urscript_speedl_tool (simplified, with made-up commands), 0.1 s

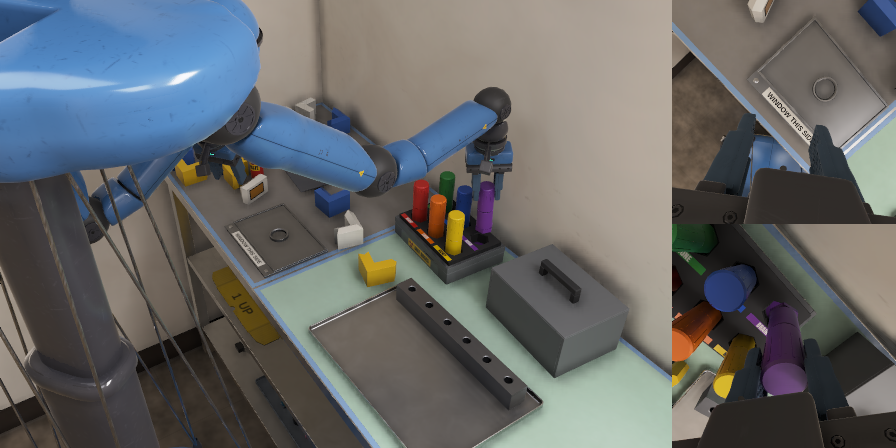R 312 911 1256, 6 100 3, 100 -6 -7, 35. L -268 892 1323, 12 94 32, 93 0 -36, 50. Base. Camera 1104, -2 62 79, 100 3 0

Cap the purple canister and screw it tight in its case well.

right: speedl(in_tool([-0.005, -0.001, 0.053, 0.14, -0.10, -0.68]), a=5)
right: rq_move(184)
left: speedl(in_tool([0.000, 0.000, 0.000, 0.00, 0.00, 0.00]), a=5)
left: rq_move(121)
set_base([0.000, 0.000, 0.00])
